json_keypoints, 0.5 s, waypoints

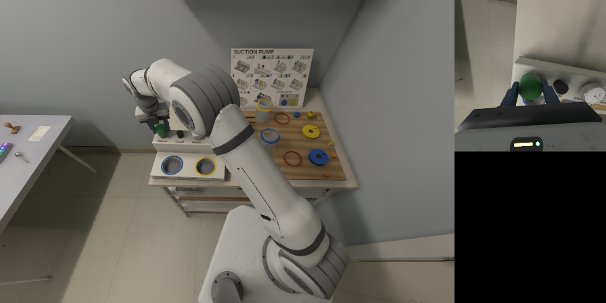R 337 601 152, 0 -1 -100, 55 -83 0, 47. Base. Head 20 57. Camera -11 174 717, 51 19 -84, 35 -94 0
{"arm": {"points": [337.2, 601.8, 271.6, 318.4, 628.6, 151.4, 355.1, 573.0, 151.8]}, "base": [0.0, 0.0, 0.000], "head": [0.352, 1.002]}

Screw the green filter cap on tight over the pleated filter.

{"arm": {"points": [337.4, 601.2, 263.9, 321.5, 623.9, 143.8, 352.9, 576.4, 144.1]}}
